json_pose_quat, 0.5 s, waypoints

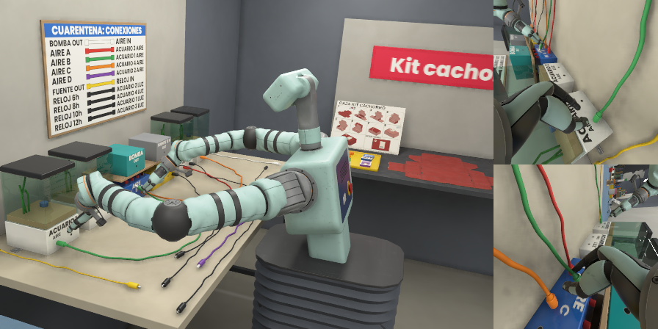R 689 -72 871, 63 -8 -77, 4 100 -7, 9, tips 13 24 104, 13 55 105, 5 36 61. L 677 341 900, 59 25 -77, -18 97 18, 9, tips 13 -24 104, 13 -55 105, 5 -36 62. Base. Camera -148 1313 1501, 29 -91 -30, -94 -33 7
{"right": {"position": [0.689, -0.072, 0.871], "rotation": [0.335, 0.007, 0.941, -0.041], "gripper": 0.009, "thumb": [0.013, 0.024, 0.104], "index": [0.013, 0.055, 0.105], "middle": [0.005, 0.036, 0.061]}, "left": {"position": [0.677, 0.341, 0.900], "rotation": [0.321, -0.058, 0.938, 0.115], "gripper": 0.009, "thumb": [0.013, -0.024, 0.104], "index": [0.013, -0.055, 0.105], "middle": [0.005, -0.036, 0.062]}, "base": [0.000, 0.000, 0.000]}

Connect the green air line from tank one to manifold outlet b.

{"right": {"position": [0.695, -0.072, 0.886], "rotation": [0.355, 0.017, 0.935, -0.007], "thumb": [0.013, 0.023, 0.104], "index": [0.012, 0.054, 0.106], "middle": [0.005, 0.037, 0.062]}, "left": {"index": [0.012, -0.055, 0.105]}}
